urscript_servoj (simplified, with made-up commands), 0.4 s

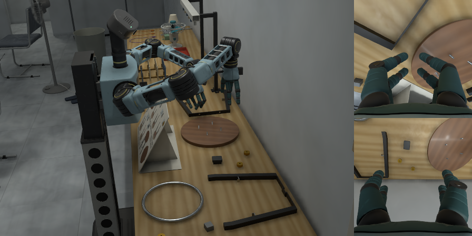R joints 118 36 -98 82 -69 101 137, 508 -176 312, 0 0 -100, 0 100 0, 112, tips 19 -66 131, 19 66 131, -19 66 131, -19 -66 131. L joints 91 63 -100 116 -90 78 3, 420 220 86, -2 -9 -100, 64 -76 6, 20, tips 19 19 129, 19 -17 128, -19 -18 128, -19 17 129. Torso joints 649. Base. Camera 118 -1718 1025, 9 89 -46, 99 -13 -5
right: servoj([2.0587, 0.6269, -1.7173, 1.4366, -1.2011, 1.7630, 2.3853])
right: rq_move(0)
right: set_thumb([0.019, -0.066, 0.131])
right: set_index([0.019, 0.066, 0.131])
right: set_middle([-0.019, 0.066, 0.131])
right: set_ring([-0.019, -0.066, 0.131])
left: servoj([1.5852, 1.0912, -1.7491, 2.0280, -1.5707, 1.3548, 0.0566])
left: rq_move(208)
left: set_thumb([0.019, 0.019, 0.129])
left: set_index([0.019, -0.017, 0.128])
left: set_middle([-0.019, -0.018, 0.128])
left: set_ring([-0.019, 0.017, 0.129])
set_torso([0.649])
set_base([0.000, 0.000, 0.0000])

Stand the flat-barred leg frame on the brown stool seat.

left: servoj([1.5608, 1.3174, -1.7621, 2.0736, -1.6343, 1.3771, 0.5040])
left: rq_move(169)
left: set_thumb([0.019, 0.027, 0.131])
left: set_index([0.019, -0.027, 0.131])
left: set_middle([-0.019, -0.027, 0.131])
left: set_ring([-0.019, 0.027, 0.131])
